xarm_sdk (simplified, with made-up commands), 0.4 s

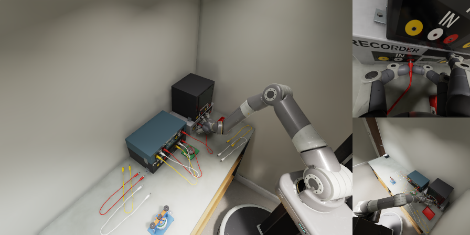R 285 -730 46, 22 -78 -59, -80 -49 35, 4, tips 0 -16 158, 30 95 176, 0 12 161, -30 94 176. Base. Camera 671 211 1017, -15 -73 -67, -98 20 -1
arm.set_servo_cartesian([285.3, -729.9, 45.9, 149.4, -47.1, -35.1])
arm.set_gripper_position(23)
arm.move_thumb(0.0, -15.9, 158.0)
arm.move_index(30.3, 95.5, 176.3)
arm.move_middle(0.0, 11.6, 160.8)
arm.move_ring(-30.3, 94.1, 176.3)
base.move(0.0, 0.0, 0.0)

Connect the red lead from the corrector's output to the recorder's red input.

arm.set_servo_cartesian([283.5, -728.3, 46.0, 149.4, -47.2, -35.3])
arm.set_gripper_position(50)
arm.move_thumb(0.0, -19.1, 158.3)
arm.move_index(30.3, 94.9, 176.6)
arm.move_middle(0.0, 14.3, 161.1)
arm.move_ring(-30.3, 94.2, 176.2)
